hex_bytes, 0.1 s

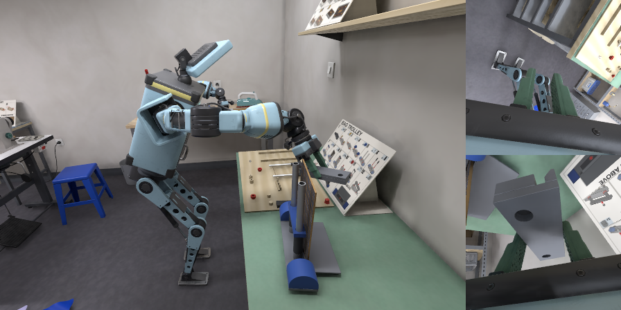R 286 416 757, 46 82 -35, 66 -5 75, 51. L -72 469 1704, 21 81 -54, 30 -58 -75, 23. Base. Camera 1403, -3 40 91, 100 7 0

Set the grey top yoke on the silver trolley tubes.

72077B7B086E7DC910A19800800800800800800C9C800800800
